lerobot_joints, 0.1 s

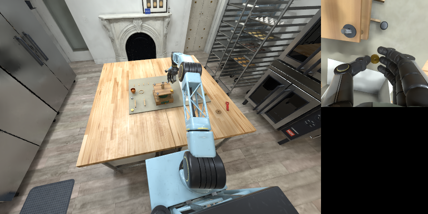R joints 13 68 7 42 -3 70 -16, 972 -165 1038, 1 5 -100, 99 11 1, 22, tips 0 -22 175, 30 16 177, 0 24 179, -30 21 177. Torso joints 645. Base. Camera 15 186 1792, 62 -14 -77, -22 -98 0
{"j1.pos": 13.5, "j2.pos": 68.4, "j3.pos": 6.8, "j4.pos": 41.5, "j5.pos": -3.4, "j6.pos": 70.5, "j7.pos": -16.0, "grip.pos": 15, "thumb_x.pos": 0.0, "thumb_y.pos": -21.9, "thumb_z.pos": 175.5, "index_x.pos": 30.3, "index_y.pos": 15.9, "index_z.pos": 177.0, "middle_x.pos": 0.0, "middle_y.pos": 23.7, "middle_z.pos": 179.0, "ring_x.pos": -30.3, "ring_y.pos": 20.7, "ring_z.pos": 177.1, "t1.pos": 645.5, "forward.pos": 0.0, "left.pos": 0.0, "turn_left.pos": 0.0}

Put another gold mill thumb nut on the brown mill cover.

{"j1.pos": 13.7, "j2.pos": 65.8, "j3.pos": 8.3, "j4.pos": 40.5, "j5.pos": -4.8, "j6.pos": 75.2, "j7.pos": -25.1, "grip.pos": 4, "thumb_x.pos": 0.0, "thumb_y.pos": -18.9, "thumb_z.pos": 174.5, "index_x.pos": 30.3, "index_y.pos": 16.2, "index_z.pos": 177.2, "middle_x.pos": 0.0, "middle_y.pos": 14.6, "middle_z.pos": 175.9, "ring_x.pos": -30.3, "ring_y.pos": 21.1, "ring_z.pos": 177.2, "t1.pos": 645.5, "forward.pos": 0.0, "left.pos": 0.0, "turn_left.pos": 0.0}
